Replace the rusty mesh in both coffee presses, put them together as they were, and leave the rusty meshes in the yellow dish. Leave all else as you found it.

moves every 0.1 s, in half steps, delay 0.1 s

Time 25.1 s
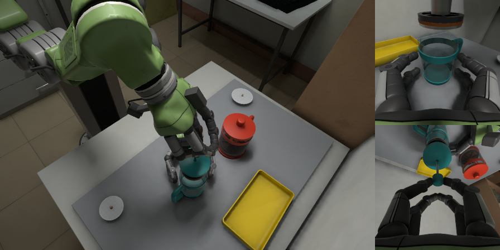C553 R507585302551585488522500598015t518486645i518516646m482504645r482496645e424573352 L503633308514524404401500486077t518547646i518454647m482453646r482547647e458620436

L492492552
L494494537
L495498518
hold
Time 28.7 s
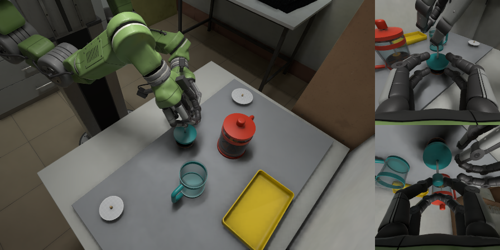C553 R502612339551585488522500598014t518486645i518516646m482504645r482496645e411599375 L498623353510524404401500490030t518523647i518477647m482477646r482523646e438622469

L504500452
L504500452
L502502459
L499510473
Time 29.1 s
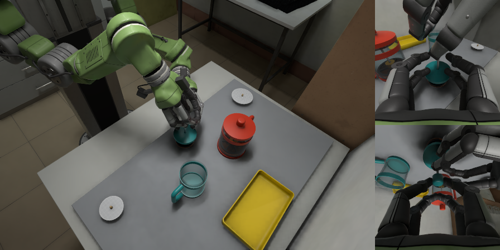C553 R502612339551585488522500598014t518486645i518516646m482504645r482496645e411599375 L499624342510524404401500490030t518523647i518477647m482477646r482523646e444623463

L497516489
L499518499
R499496501 L499526501
R499492501
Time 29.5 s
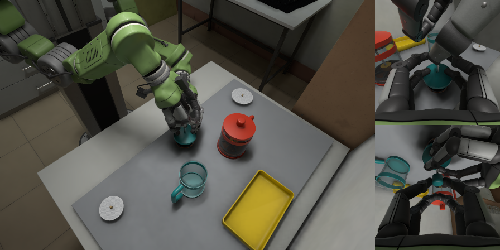C553 R502612339551585488522500598014t518486645i518516646m482504645r482496645e411599375 L499625340510523403401500490030t518523647i518477647m482477646r482523646e446623460

R500486500 Lm500499501
R500480500
R499474501 L497526500r500499501
R497480503
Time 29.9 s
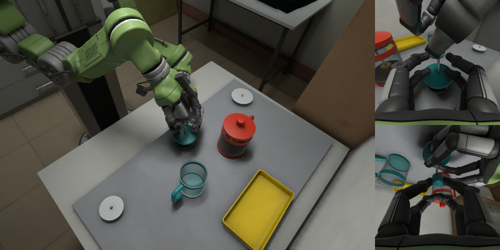C553 R502609339552585488522500598014t518486645i518516646m482504645r482496645e412598374 L499625340510522403401500489030t518523647i518477647m482478646r482524646e446623460

R500480500 L497526503504500501500
R503478497 Lm500499501
R500478497t500526486i500460474m500465474r500535474
R500486497t500520491i500467482m500472482r500528482 L499526501
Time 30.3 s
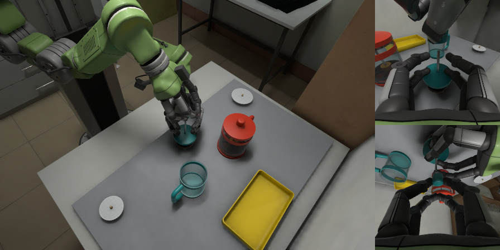C553 R502605339551585488522500598014t518486645i518516646m482504645r482495645e413595374 L499625340511522403401500489030t518523647i518477647m482477647r482523647e446623460

Rt500514494i500475488m500480489r500520489
R500500500
Rt500515494i500476489
hold
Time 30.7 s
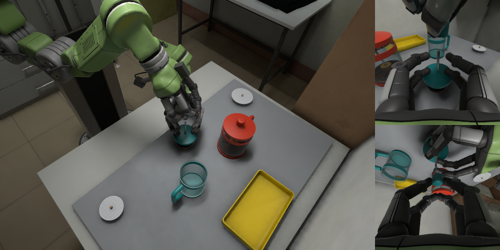C553 R502603339551585488522500598016t518484646i518516646m482505645r482495645e413594374 L499625340511522403401500489030t518523647i518477647m482477647r482523647e446623460

R499500496500502500500 L499524501m500498501
R487500490500506500500 L499514501
R475500483500512500500 L499504501
R455500471500522500500 L497494506r500500499
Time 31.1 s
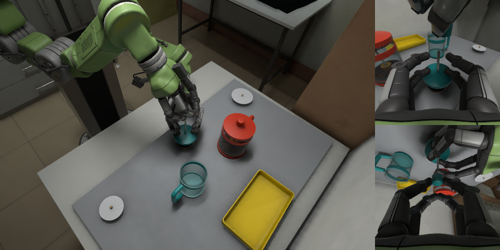C553 R500603338551585487525500597016t518484646i518516646m482505645r482495645e412595374 L499625340510523403401500489030t518523647i518477647m482477647r482523647e446623460

R437502463500528500500 L494486514503498500500m500498500
R430512462500530500500 L491484534500494500500
R433526465500530500500t500520491i500472486m500475485r500525485 L489488549499492499500m500500499
R444546471500526500500t500523489i500467482m500471481r500529481 L496496557499488499500m500501500
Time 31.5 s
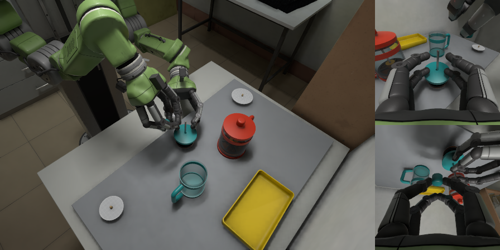C553 R487606329547585477545500589016t518484646i518516646m482505645r482495645e405597375 L498623344513524404401500487030t518523647i518477647m482476647r482523646e444622463

R455564477500522500500t500517493i500475488m500478488r500522488 L510500557500484500500m500501500r500500501
R466572480499518501500t500516493i500476489m500480489r500520489 L532502547500480500500m500501500
R473574484499514501500 L550506538500476500500
R476572487500512500500 L563508534500472500500
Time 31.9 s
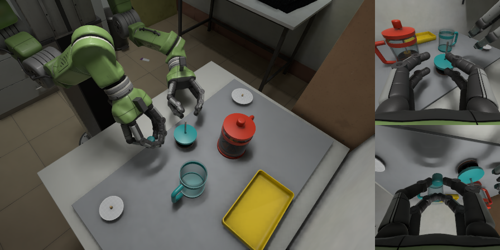C553 R477622323543585469559500581016t518485646i518516646m482505645r482495645e395607379 L505623357528524407404500471030t518523647i518477647m482476647r482523647e436621471

R478564488500512500500 L567506535500470500500
R485550493 L566506537500470500500
R490540498500504500500 L562506535500472500500
R494528500 L550504526500478500500
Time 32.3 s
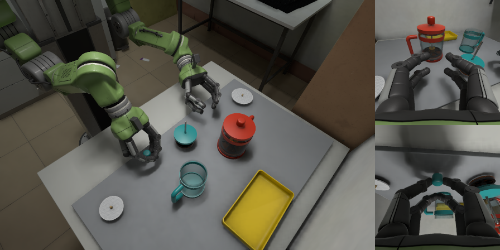C553 R474633321541585467564500577016t518484646i518516646m482505645r482495645e391611381 L518625363545524414411500454030t518523647i518477647m482477647r482523647e436621471

R499518501 L534502518499484499500
R499510501 L518500510
L504500504500496500500
hold
